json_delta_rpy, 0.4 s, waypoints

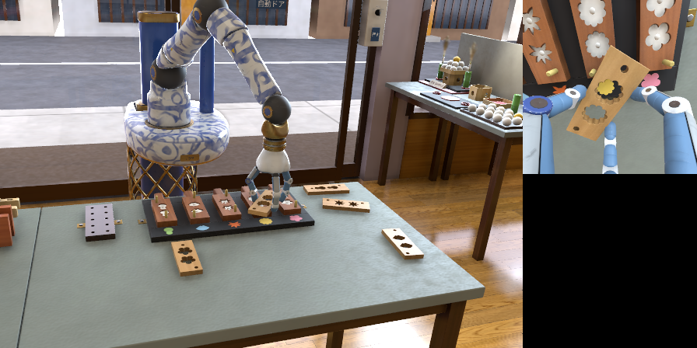R 532 201 81, 0 0 -100, 60 80 0, 64, tips 0 -43 147, 33 20 146, -33 20 146. Base. Camera 1715 -233 664, -88 30 -37, 30 95 5

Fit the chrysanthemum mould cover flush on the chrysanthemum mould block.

{"arm": {"position": {"x": -59.1, "y": 6.8, "z": -0.7}, "rotation": {"roll": -0.2, "pitch": 0.4, "yaw": 29.4}, "grip": 0.34, "thumb": {"thumb_x": 0.0, "thumb_y": 11.3, "thumb_z": -2.1}, "index": {"index_x": -2.9, "index_y": -8.3, "index_z": -1.2}, "middle": {"middle_x": 2.4, "middle_y": -8.3, "middle_z": -1.2}}}
